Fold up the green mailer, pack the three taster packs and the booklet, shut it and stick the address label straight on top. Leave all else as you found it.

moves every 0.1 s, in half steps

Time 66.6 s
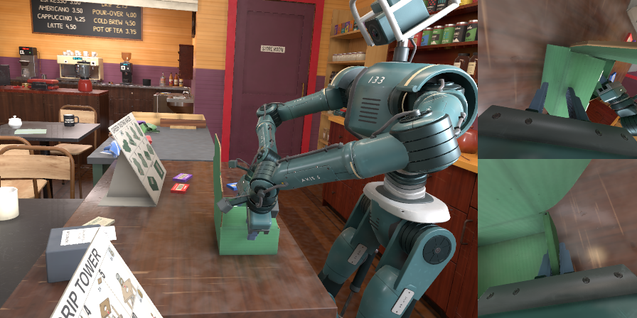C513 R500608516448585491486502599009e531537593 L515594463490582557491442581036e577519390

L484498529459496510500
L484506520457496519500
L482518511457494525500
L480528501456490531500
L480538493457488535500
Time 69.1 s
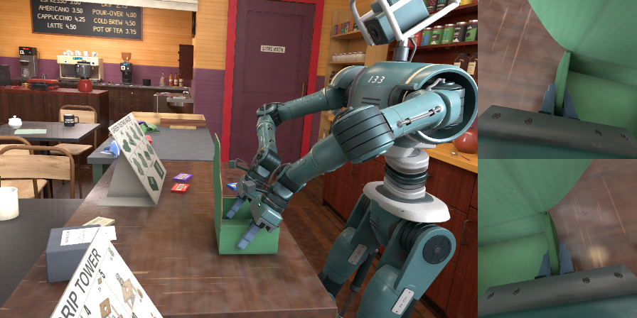C513 R500608516448585490486503599009e531537593 L509606463446584493487500599011e558520406

L498500500500500500504
hold
hold
L498500500500500500500
hold
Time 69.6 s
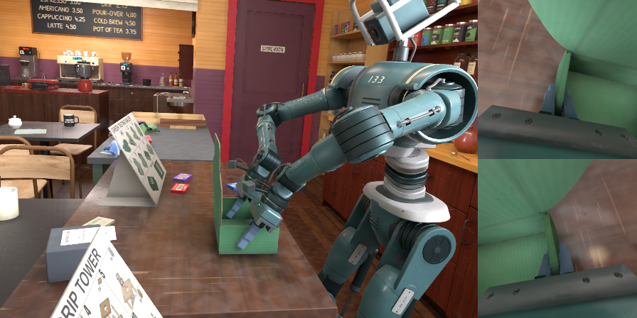C513 R500608516448585490486503599009e531537593 L509606463446584492486500599010e558520406

L498502500
L498516500
L500532500
L500538500
L502544501
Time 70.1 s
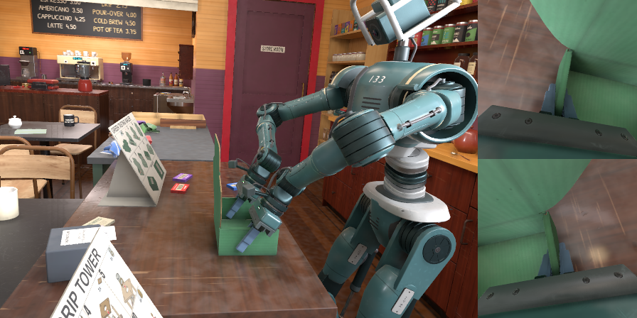C513 R500608516448585491487502599009e531537592 L509608463446584492486500599009e558522406

L500542502
L500538500
L500532500
hold
hold
R500514502 L498518500
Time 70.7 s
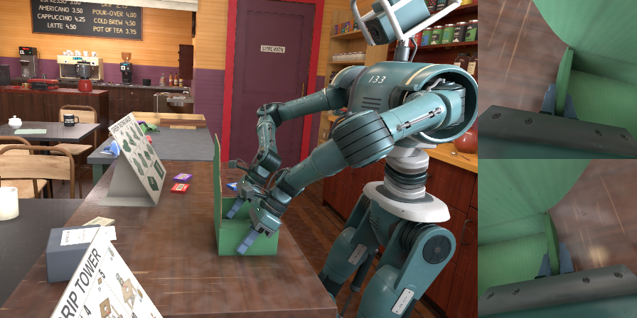C513 R500608516448585491487502599009e531537592 L509609463447585493486500599009e558523406

R497508503500500500500 L497508503500500500500
R488506517 L488506517
R478506534 L480506534
R477506541 L477506541
R479506540 L479506540e473508540
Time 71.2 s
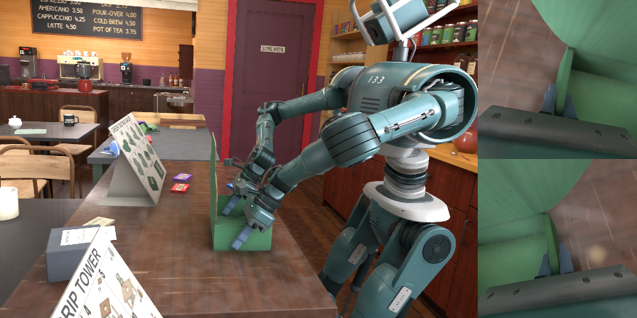C513 R496608522448585491487502599009e533535597 L505609470448585493487500599009e554524411

R485506524 L488506526e482506527
R494506510
L500506502
hold
hold
B502497500
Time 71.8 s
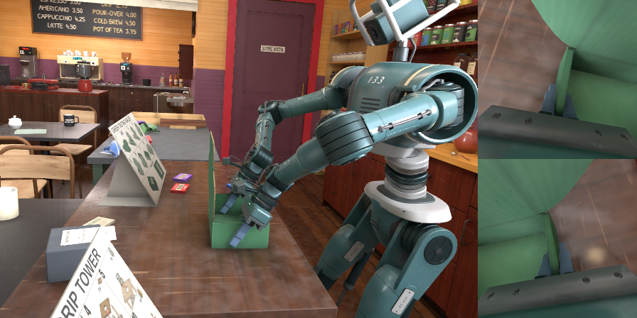C513 R495608524448585491487502599009e533535600 L504609472448585493486500599009e552524414

B505491500
B508485500
B512479500
B515474501
B517469501
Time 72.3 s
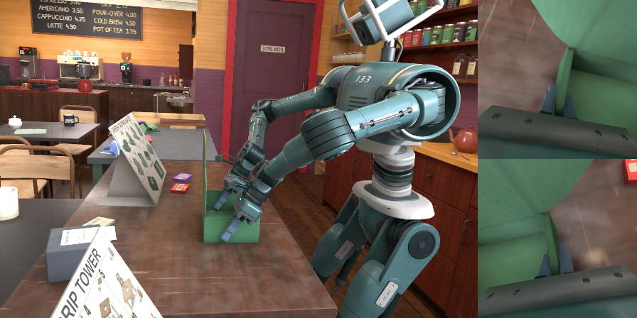C513 R488608534448585491487502599009e527535607 L497609481448585493486500599009e546524422

B518467500
B519465500
B520465501
B519466501
B518467500
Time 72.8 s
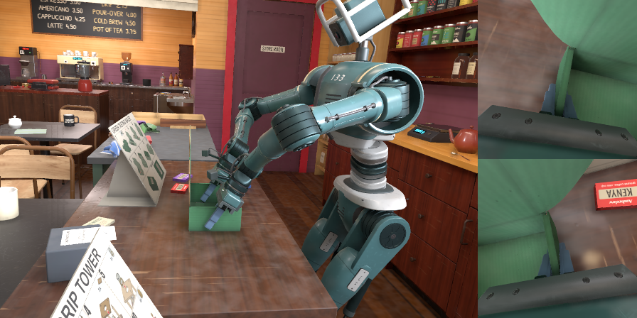C513 R475608551448585491486502599009e514534624 L484609498448585492486500599009e534524438

B517470500
B515474501
B512479501
B508485500
B505491500
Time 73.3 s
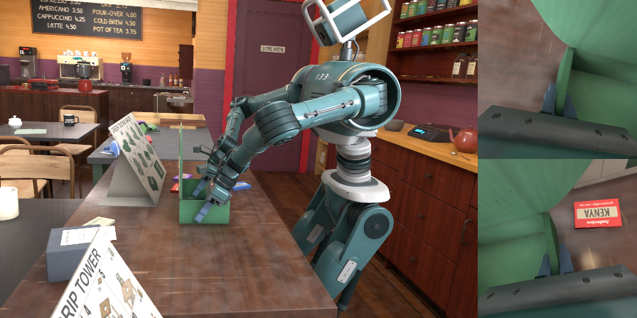C513 R467608561448585491486502599009e505534636 L476609508448585492486500599009e525524450

hold
hold
R500494500500500500540 L500494500500500500531 B500500500
R500482498500500500540 L500482498
R500442498500500500540 L500446498
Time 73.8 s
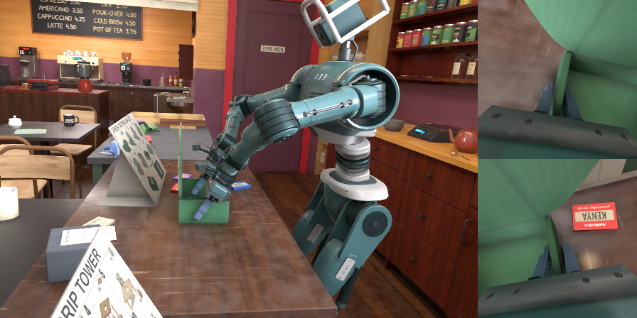C513 R466605562449585491486502599027e504534637 L476606509449585492486500599024e524523450

R502406501500500500540 L503412497500500500500e505444480
R512400514500494500540 L512402489500500494500
R522420530502486500540e512450549 L521414478502500485500
R533456550503474497537e530456571 L539436457505500470500
R536488561503460497500 L555452439505500455500
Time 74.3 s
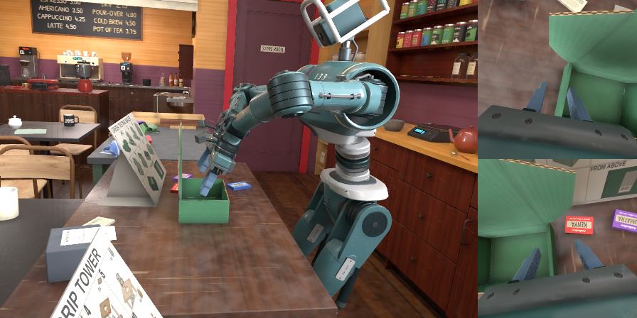C513 R471585569451586485472501596072e507521649 L482584501463593494486500599040e530507442

R511508553505450495500 L567462428507500447500
R482514533505444495500 L567468428510500448500
R463518517507440494500 L542484454508500467500
R458518515507438494500 L516496482
R456518515505438495500 L503502497499498496500
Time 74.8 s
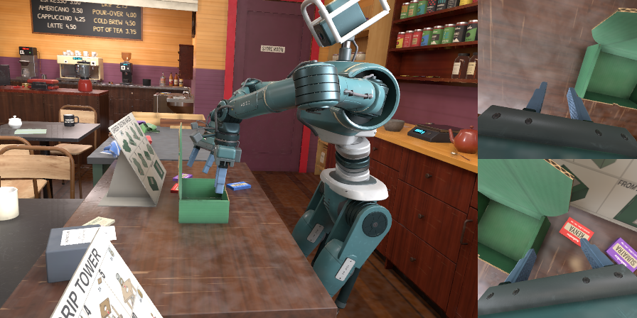C513 R465589577468589466426499568087e515516660 L493578490491600500486499599040e541502432

R457516517505438497500
R456514515505438497500
R459516516507438496500
R461516516507438494500
R465514515505442495500
